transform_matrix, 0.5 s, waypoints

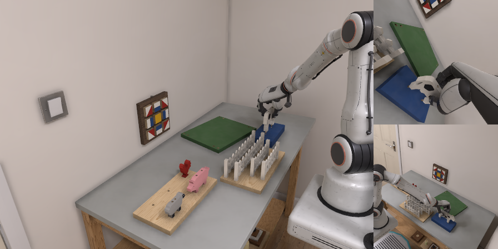R 493 -403 887, 6 -47 -88, 100 7 3, 12, tips 22 51 175, 33 84 177, 9 84 177, -14 61 80, -31 59 72. Base. Camera -3 897 1453, 57 -71 -41, -79 -61 -4
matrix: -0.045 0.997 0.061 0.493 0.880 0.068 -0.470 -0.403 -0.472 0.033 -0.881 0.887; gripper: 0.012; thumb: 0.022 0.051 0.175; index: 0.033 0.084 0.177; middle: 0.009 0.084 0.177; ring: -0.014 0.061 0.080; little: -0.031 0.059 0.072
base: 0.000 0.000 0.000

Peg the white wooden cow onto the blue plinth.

matrix: -0.050 0.996 0.068 0.494 0.876 0.077 -0.476 -0.402 -0.479 0.035 -0.877 0.876; gripper: 0.000; thumb: 0.025 0.084 0.161; index: 0.030 0.064 0.170; middle: 0.008 0.068 0.169; ring: -0.014 0.062 0.079; little: -0.031 0.059 0.073
